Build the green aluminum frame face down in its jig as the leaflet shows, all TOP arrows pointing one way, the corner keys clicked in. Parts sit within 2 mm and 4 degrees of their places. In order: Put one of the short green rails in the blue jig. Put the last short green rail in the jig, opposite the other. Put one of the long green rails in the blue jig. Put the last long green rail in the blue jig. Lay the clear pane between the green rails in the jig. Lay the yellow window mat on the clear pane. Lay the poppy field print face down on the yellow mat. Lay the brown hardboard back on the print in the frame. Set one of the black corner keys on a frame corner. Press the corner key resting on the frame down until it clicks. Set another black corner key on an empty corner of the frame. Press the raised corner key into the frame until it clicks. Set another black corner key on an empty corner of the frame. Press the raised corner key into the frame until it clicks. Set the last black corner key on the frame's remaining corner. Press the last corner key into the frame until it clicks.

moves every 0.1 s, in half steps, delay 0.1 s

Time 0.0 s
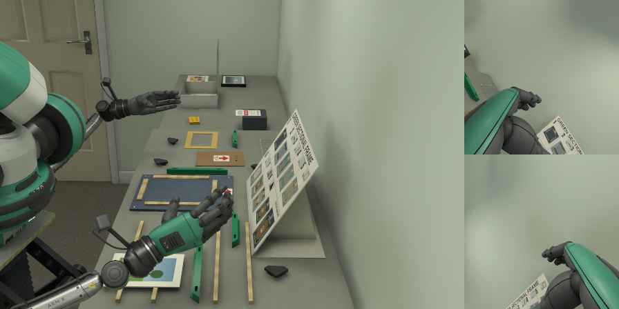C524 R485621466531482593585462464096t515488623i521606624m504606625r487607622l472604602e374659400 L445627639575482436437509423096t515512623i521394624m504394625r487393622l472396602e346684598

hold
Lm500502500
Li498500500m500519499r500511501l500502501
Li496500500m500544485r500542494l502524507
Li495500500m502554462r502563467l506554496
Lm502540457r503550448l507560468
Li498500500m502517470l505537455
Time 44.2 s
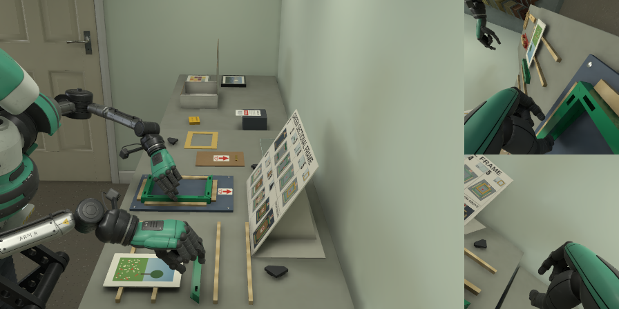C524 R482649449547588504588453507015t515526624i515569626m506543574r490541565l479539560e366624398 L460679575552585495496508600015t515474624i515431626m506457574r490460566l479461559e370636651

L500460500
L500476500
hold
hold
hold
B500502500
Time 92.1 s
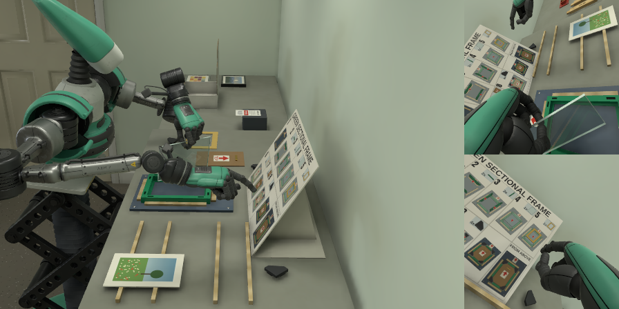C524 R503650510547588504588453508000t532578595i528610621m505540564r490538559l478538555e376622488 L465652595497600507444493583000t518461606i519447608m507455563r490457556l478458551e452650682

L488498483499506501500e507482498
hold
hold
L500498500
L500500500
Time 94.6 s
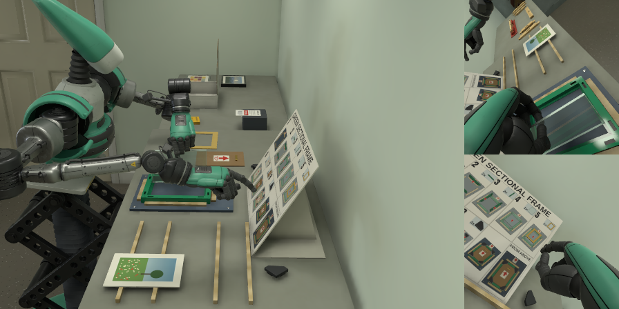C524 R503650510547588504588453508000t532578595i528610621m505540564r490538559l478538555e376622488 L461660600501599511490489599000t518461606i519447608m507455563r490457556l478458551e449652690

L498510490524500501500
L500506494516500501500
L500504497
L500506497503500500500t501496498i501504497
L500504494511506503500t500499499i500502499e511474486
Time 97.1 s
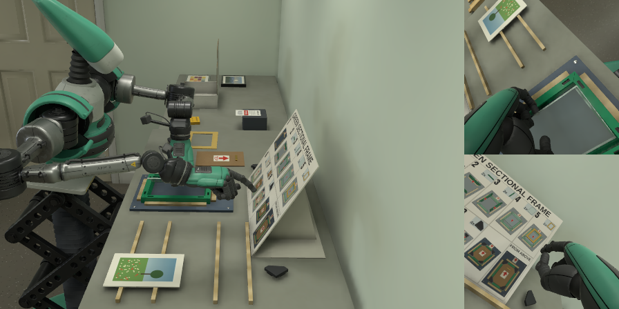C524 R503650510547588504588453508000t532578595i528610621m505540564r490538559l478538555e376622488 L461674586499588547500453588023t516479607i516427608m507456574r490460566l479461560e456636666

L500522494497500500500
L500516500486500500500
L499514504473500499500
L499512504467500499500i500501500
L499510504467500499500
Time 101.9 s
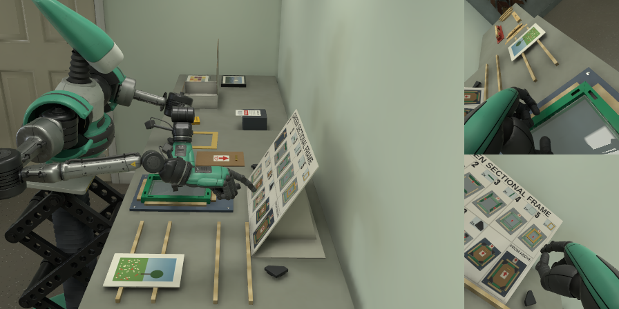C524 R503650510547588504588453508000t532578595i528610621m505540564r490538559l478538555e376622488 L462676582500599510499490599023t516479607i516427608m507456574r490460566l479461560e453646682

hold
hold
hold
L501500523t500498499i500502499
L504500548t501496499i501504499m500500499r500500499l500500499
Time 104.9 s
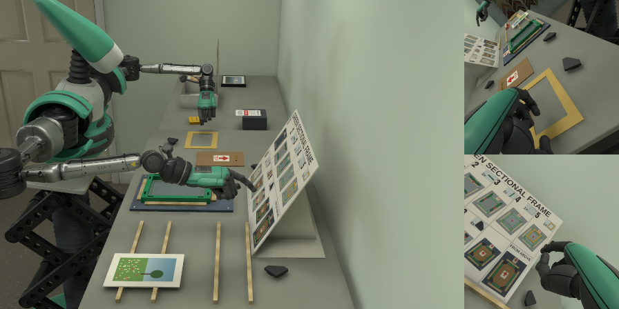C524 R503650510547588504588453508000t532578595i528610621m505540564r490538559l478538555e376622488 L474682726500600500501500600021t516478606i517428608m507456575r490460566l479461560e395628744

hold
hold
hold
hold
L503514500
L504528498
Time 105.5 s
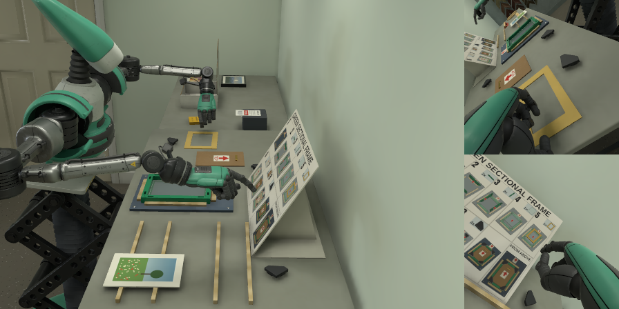C524 R503650510547588504588453508000t532578595i528610621m505540564r490538559l478538555e376622488 L474683725500600500501500600021t516478606i517428608m507456575r490460566l479461560e395628744

L503532500
L501528501
L500524500
L500520500500500500500
L500512500
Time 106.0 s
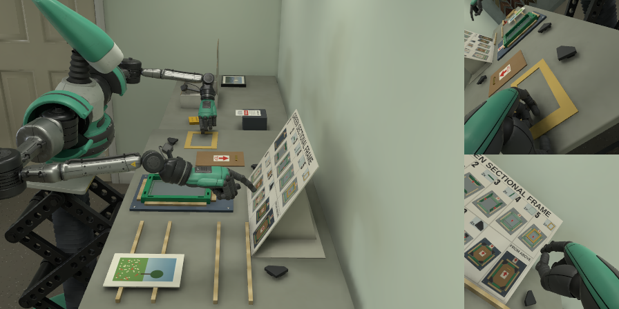C524 R503650510547588504588453508000t532578595i528610621m505540564r490538559l478538555e376622488 L474690725500600500501500600021t516478606i517428608m507456575r490460566l479461560e397630744

hold
Lt501497500i500502501
Lt501495500i500504501
hold
Li500504501
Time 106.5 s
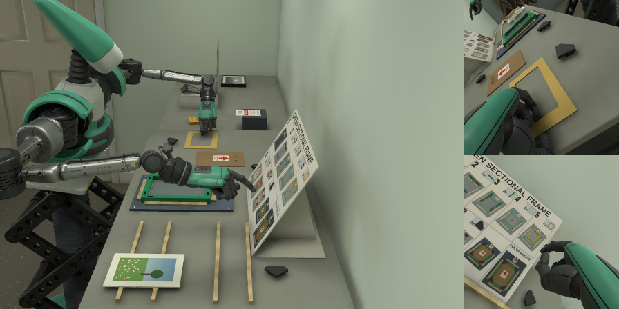C524 R503650510547588504588453508000t532578595i528610621m505540564r490538559l478538555e376622488 L474691725500600500501500600015t517474606i517432607m507456575r490460566l479461560e397630744

Lt500498500i500504501
Lt500498500i500504501
Lt500498500i500504500
Lt500497500i500505500
Lt500497500
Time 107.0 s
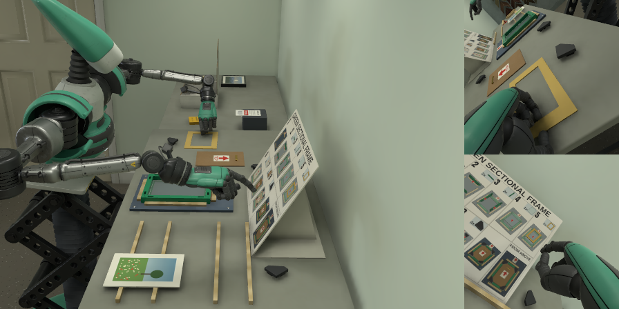C524 R503650510547588504588453508000t532578595i528610621m505540564r490538559l478538555e376622488 L474691725500600500501500600010t517471606i518437607m507456575r490460566l479461560e397630744

Lt500501500i500500501
Lt500498499i500502499m500500499r500500499l500500499
Lt501496498i501504498m500500497r500500497l500500497
Lt501497499i501503499
Lm500500497r500500497l500500497
Lt500497498i500505498m500500497r500500497
Lt500495498i500507498m500500497r500500497l501499498
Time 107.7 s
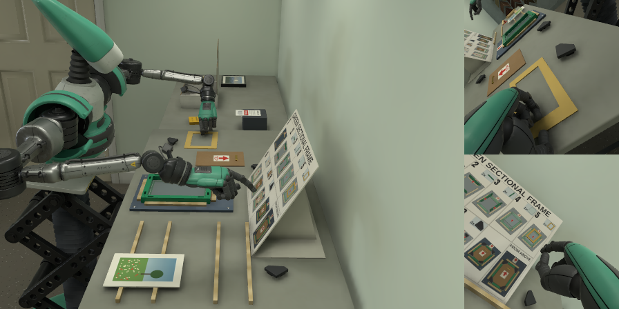C524 R503650510547588504588453508000t532578595i528610621m505540564r490538559l478538555e376622488 L474691725500600500501500600009t518470606i518437607m507456571r490460563l479461556e397630744

Lt500494498i501507498m500500497r500500497l501499498
L499500501
L499482501t501494497i501507497m500500497r500499497l500500498
L500456500
L500424500m500500497l500499498
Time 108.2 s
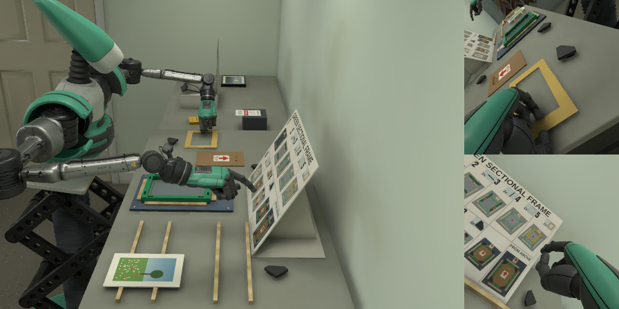C524 R503650510547588504588453508000t532578595i528610621m505540564r490538559l478538555e376622488 L474689726500600500501500600008t518470607i518438608m507456566r490459558l479460553e397630744

L500400500
L501386499m500499498r499499499l500499499
L501380499
L500378497e521492498
L501384487501506501500t500494497m500500499r500499499l500499499e531494494
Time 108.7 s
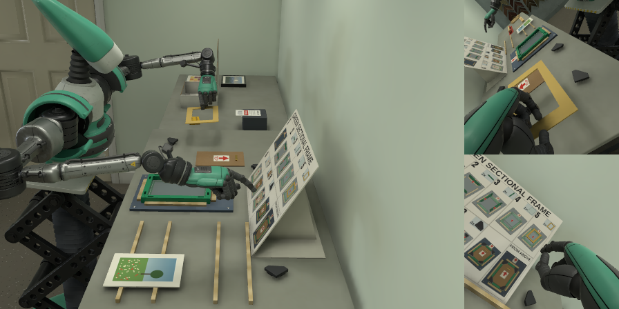C524 R503650510547588504588453508000t532578595i528610621m505540564r490538559l478538555e376622488 L474660725500600500501500600009t518470607i518437608m507455563r490458557l478459551e397627744

L499414449508522500500e546504489
L499452408517538500500e558512483
L499480383521548498500
L497494376522552494500
L496502374520552491500e567506470
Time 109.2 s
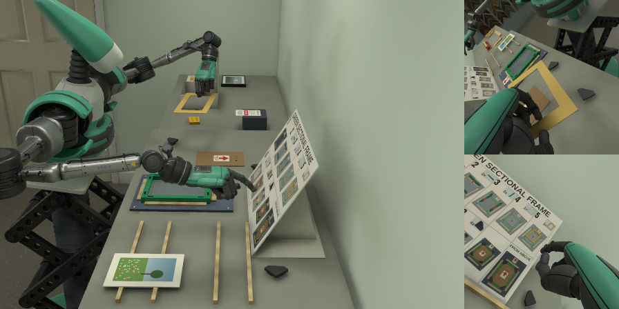C524 R503650510547588504588453508000t532578595i528610621m505540564r490538559l478538555e376621488 L474644705504599513530486594009t518470607i518437608m507455563r490458556l478458551e410628741

L494502376518552490500e563484469
L494502376517552488500e566470463
L494500376515552487500e567462456
L493502377515552484500e565458449
L494502378514552483500e561452445
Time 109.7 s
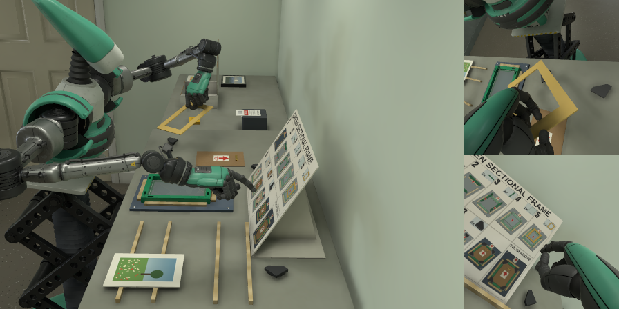C524 R503650510547588504588453508000t532578595i528610621m505540564r490538559l478538555e376622488 L474644672524594524567466565009t518470607i518437608m507455563r490458556l478458551e428624731

L494502378511552483500e561458436
L493502380508552480500e558456425
L494502381507552479500e550462424
L494502384505552477500e547472415
L496502383502552477500e542482416
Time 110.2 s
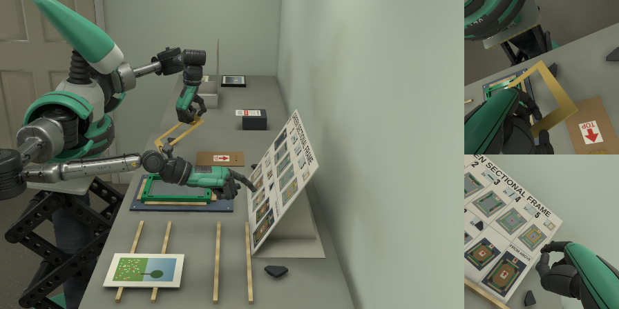C524 R503650510547588504588453508000t532578595i528610621m505540564r490538559l478538555e376622488 L474645639552584516581446523009t518470607i518437608m507455563r490458556l478458551e445611712

L496502383499552477500e535484414
L496502383498552479500
L497502384497552477500
L497502384494554478500t499495497i502508496r500499500
L497502387491552478500e510496432
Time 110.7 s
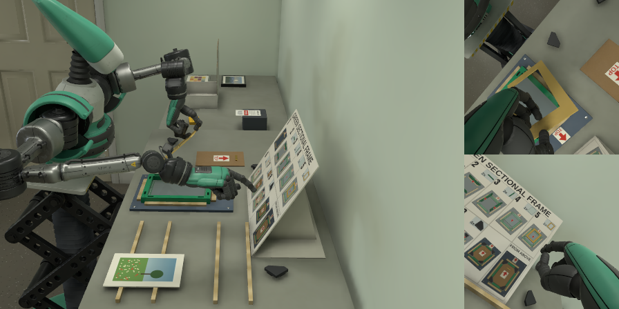C524 R503650510547588504588453508000t532578595i528610621m505540564r490538559l478538555e376622488 L474645605569571486569430485009t518470607i518438608m507455563r490458556l478458551e454608688

L498502398491548480500e506498445
L499500414490542485500e503502456
L501502435491530489500
L503500459493520493500
L501500482496510496500
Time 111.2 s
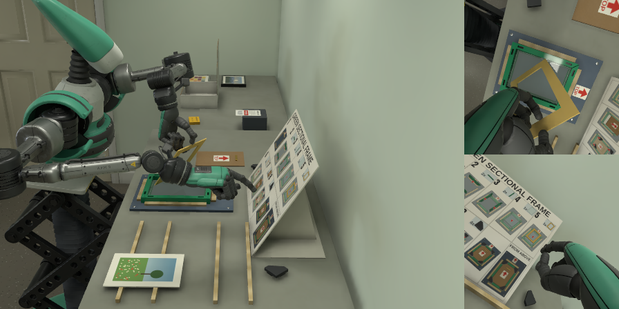C524 R503650510547588504588453508000t532578595i528610621m505540564r490538559l478538555e376622488 L473645580567558455548419467009t517470607i519438608m507455563r490457556l478458551e456608672

hold
hold
hold
L500504500
L501508499
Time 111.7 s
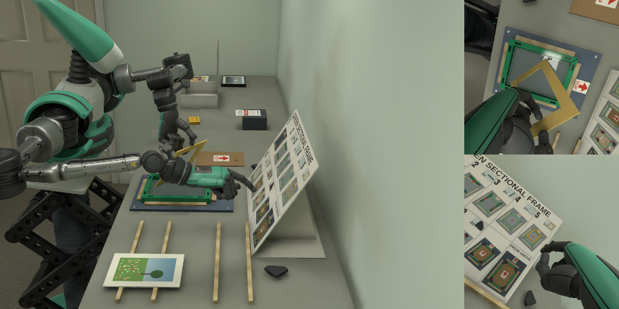C524 R503650510547588504588453508000t532578595i528610621m505540564r490538559l478538555e376622488 L473645579567557453547418467009t517470607i519438608m507455563r490457556l478458551e456608672

L500510497
L499512499
L500512500
L500512500
L499512501
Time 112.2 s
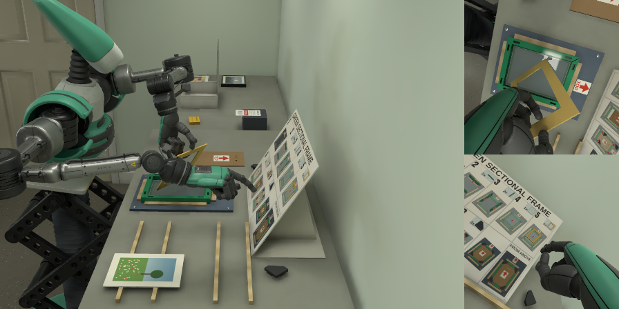C524 R503650510547588504588453508000t532578595i528610621m505540564r490538559l478538555e376622488 L473649579567557453547418467009t517470607i519438608m507455563r490457556l478458551e456609671

L499512501
L500512500
L499512501500498500500
L496506507501488501500
L496502513501476501500
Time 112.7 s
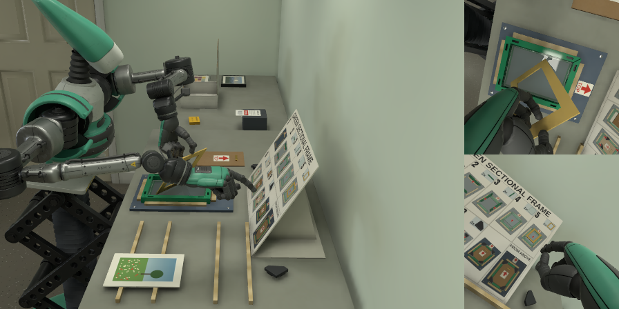C524 R503650510547588504588453508000t532578595i528610621m505540564r490538559l478538555e376622488 L473652579568557454548418468009t517470607i519437608m507455563r490457556l478458551e456611672

L495500514501470501500
L493500516501468501500
L491500519501468501500
L491500519501470501500
L491500519501470501500e497486494
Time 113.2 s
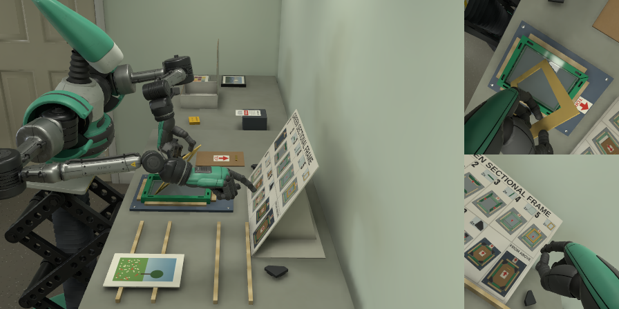C524 R503650510547588504588453508000t532578595i528610621m505540564r490538559l478538555e376622488 L472652584577559476556419482009t517470607i519437608m507455563r490457556l478458551e456610670

L488500519501470501500
L486500520503470500500
L486500520503468500500
L485500519501468501500
L485500519500472503500
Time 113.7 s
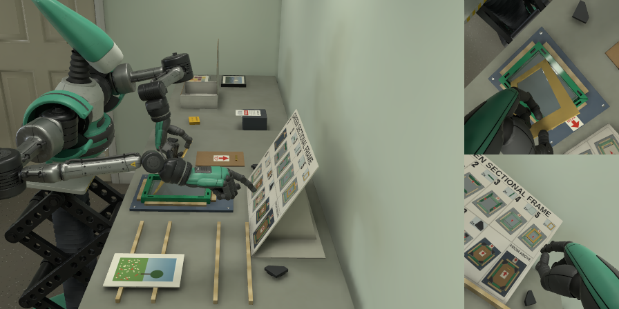C524 R503650510547588504588453508000t532578595i528610621m505540564r490538559l478538555e376622488 L468652590580560500559420497009t517470607i519437608m507455563r490457556l478458551e456607668

L489506512500482508500
L496510504502494516500
L501510501500500514500t501495498
L503510500500500511500
L503508500
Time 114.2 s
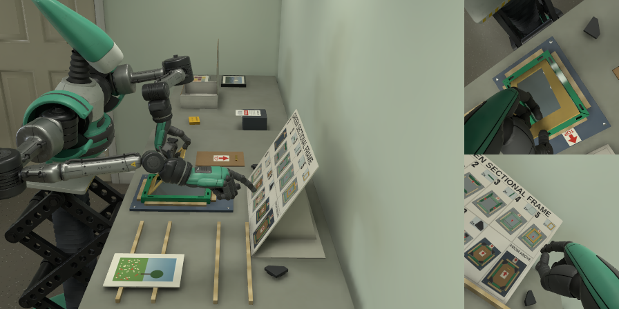C524 R503650510547588504588453508000t532578595i528610621m505540564r490538559l478538555e376622488 L467655593574567508567426504009t517470607i519438608m507455563r490457556l478458551e456609668

L503508500500500503500
L508510500499502507500
L516514501499502513500
L521520501499502521500
L527528501498504528500
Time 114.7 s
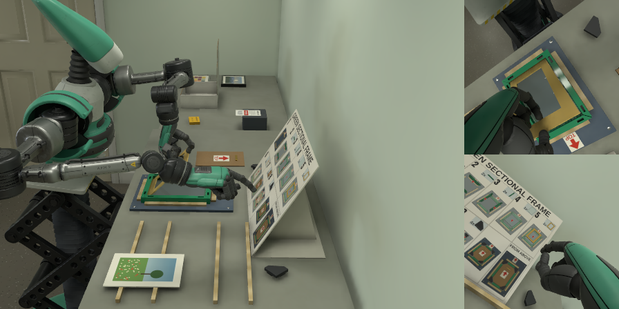C524 R503650510547588504588453508000t532578595i528610621m505540564r490538559l478538555e376622488 L469658593568573508573432503009t518470607i519438608m507455563r490457556l478458551e456612668

L530534501498504534500
L531540502498504537500
L530544501497504538500
L525546499497504538500
L520546500497502535500
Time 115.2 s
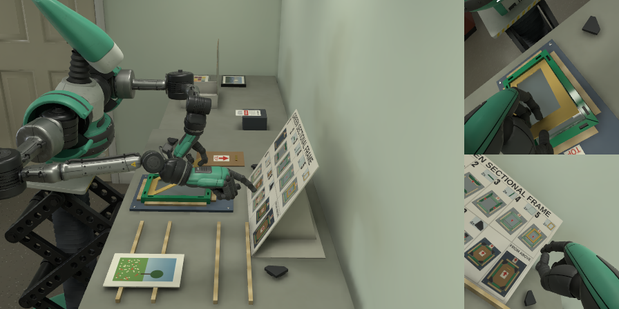C524 R503650510547588504588453508000t532578595i528610621m505540564r490538559l478538555e376622488 L477669593540591504591460502009t518470607i519438608m507455563r490457556l478458551e457622667

L516542501498502531500e497526477
L511536500496502527500e498512479
L507530501498502523500e497504480
L504520501499502516500
L501514501499502510500
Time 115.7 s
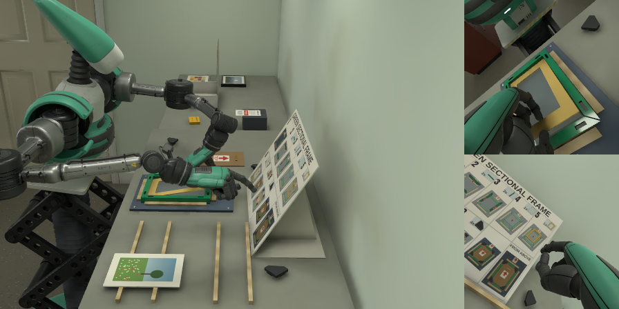C524 R503650510547588504588453508000t532578595i528610621m505540564r490538559l478538555e376622488 L480680593515599501599485501009t518470607i519438608m507455563r490457556l478458551e457628661

L500510500499500507500
L500506500500500506500
hold
hold
hold
Lt500497499i500504498
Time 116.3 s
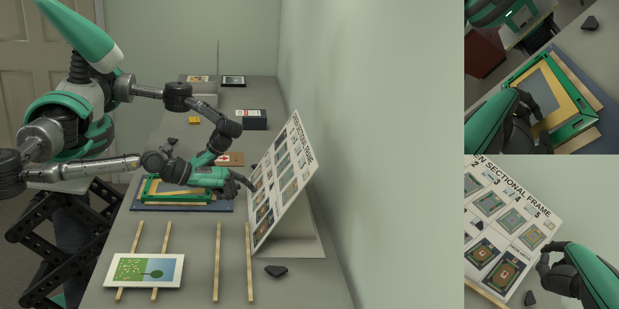C524 R503650510547588504588453508000t532578595i528610621m505540564r490538559l478538555e376622488 L480682593510600500600490500009t518471607i519438608m507455563r490457556l478458551e456630658

Lt500499500i500501500
Lt500501500i500499500
Lt500502500i500498500
Lt500503501i500497500
L500500500t499505500i499494500m500501503r500501502l500501501
Lt499503499i499494500m500501507r500500504l501503503
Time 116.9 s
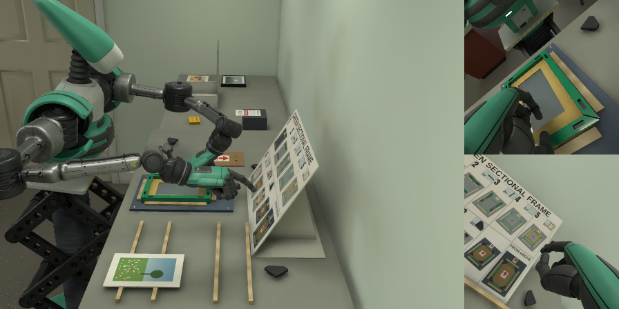C524 R503650510547588504588453508000t532578595i528610621m505540564r490538559l478538555e376622488 L479682593510600500600490500013t518473608i518436608m507455563r490457556l478458551e456630658

Li499496499m500502507r500501504l500501504
Lt500500499m500500506r500503504l500501503
Lm500500505r500502504l500501505
L500492500r500501505
L500478500l501500504
